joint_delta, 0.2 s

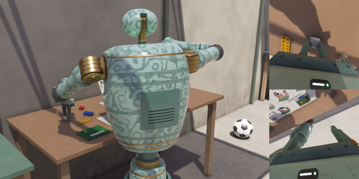R joints 100 65 -84 118 136 -119 83, 419 -297 273, -1 1 -100, 19 -98 -1, 110. L joints 58 28 -43 55 82 -107 -7, 587 327 34, 0 1 -100, 82 58 0, 31. Torso joints 317. Base. Camera -1140 453 692, 91 -31 -28, -33 -95 -1

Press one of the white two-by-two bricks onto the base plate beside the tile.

R500500500501500500500500 L466547506632554430586491 B500500500
